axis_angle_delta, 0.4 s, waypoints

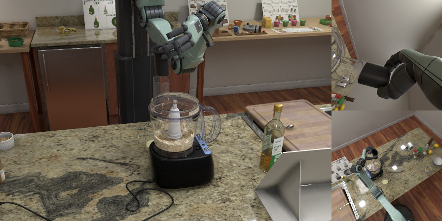R 759 -262 510, -24 -88 -40, 94 -32 15, 67, tips 20 14 149, 31 99 150, 8 101 150, -13 51 67. Base. Camera 1835 -788 873, -80 40 -44, 44 90 1

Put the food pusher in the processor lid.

position: 0.1 0.3 -0.7; rotation: -0.86 0.48 -0.15 3.4; gripper: 5.2; thumb: 0.2 3.2 -0.5; index: -0.2 -1.6 -0.2; middle: 0.0 -1.9 -0.4; ring: 0.0 0.0 0.0
base: 0.0 0.0 0.0
